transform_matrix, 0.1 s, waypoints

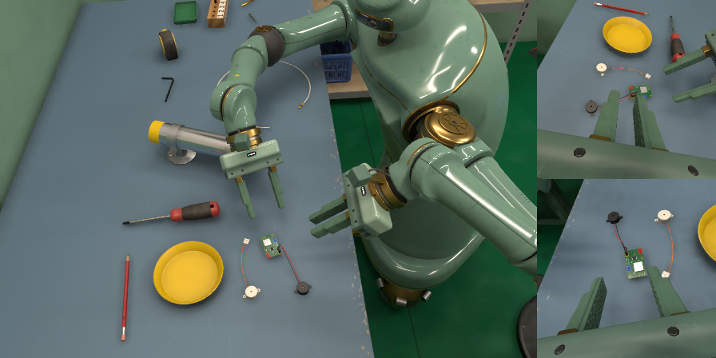R 566 287 64, -12 73 -67, 99 16 0, 50. L 492 393 133, 77 -12 -63, -16 -99 -1, 18. Camera 635 823 809, -9 -63 -77, -98 20 -5
right matrix: -0.101 0.988 -0.118 0.566 0.661 0.155 0.734 0.287 0.743 -0.004 -0.669 0.064; gripper: 0.050
left matrix: 0.618 -0.158 0.770 0.492 -0.106 -0.987 -0.117 0.393 0.779 -0.009 -0.627 0.133; gripper: 0.018

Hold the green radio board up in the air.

right matrix: -0.095 0.989 -0.113 0.570 0.662 0.147 0.735 0.303 0.743 -0.005 -0.669 0.047
left matrix: 0.633 -0.201 0.748 0.496 -0.127 -0.980 -0.156 0.390 0.764 0.004 -0.645 0.122
